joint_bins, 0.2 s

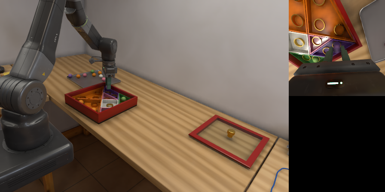R joints -25 42 88 0 50 50, 535 150 64, 0 0 -100, 42 91 0, 26. Torso joints 485. Base. Camera -121 -704 538, 67 59 -44, 69 -72 9

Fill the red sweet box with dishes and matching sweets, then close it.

128 134 129 128 121 128 55 128 128 128 128
